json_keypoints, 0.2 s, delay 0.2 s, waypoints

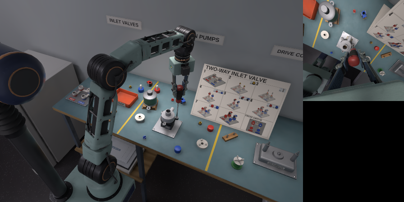R 493 -139 245, 1 0 -100, 70 -71 0, 31. Base. Camera -224 -368 868, 65 35 -68, 45 -89 -2
{"arm": {"points": [492.1, -139.5, 365.5, 475.0, -121.2, 245.4, 510.5, -157.2, 245.5]}, "base": [0.0, 0.0, 0.000]}

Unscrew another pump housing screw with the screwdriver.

{"arm": {"points": [493.3, -141.2, 366.5, 494.3, -132.1, 246.4, 492.3, -152.0, 246.6]}, "base": [0.0, -0.6, 0.000]}
